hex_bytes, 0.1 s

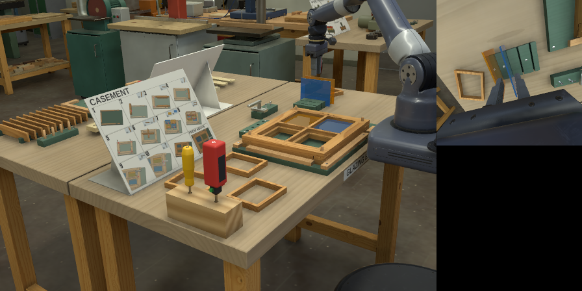R 388 495 2000, 0 100 0, -61 0 -79, 26. Base. Camera 642, -2 38 93, 100 4 0

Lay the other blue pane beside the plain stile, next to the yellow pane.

8007FD844800800800C27800800800
